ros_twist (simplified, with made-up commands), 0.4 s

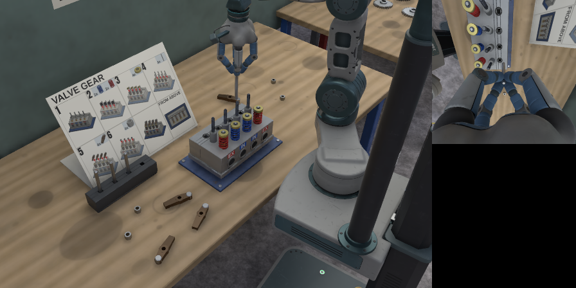R 453 -100 260, 0 0 -100, 60 -80 0, 6, tips 0 -13 157, 12 0 158, 0 12 158, -13 0 158. Base. Camera -172 883 996, 43 -61 -67, -82 -58 -1

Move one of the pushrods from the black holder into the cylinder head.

twist: {linear: {x: -0.003, y: -0.005, z: -0.031}, angular: {x: 0.00, y: 0.00, z: 0.00}}
gripper: {position: 0.000}
thumb: {thumb_x: 0.000, thumb_y: 0.000, thumb_z: 0.000}
index: {index_x: 0.000, index_y: 0.000, index_z: 0.000}
middle: {middle_x: 0.000, middle_y: 0.000, middle_z: 0.000}
ring: {ring_x: 0.000, ring_y: 0.000, ring_z: 0.000}
cmd_vel: {linear: {x: 0.000, y: 0.000}, angular: {z: 0.000}}
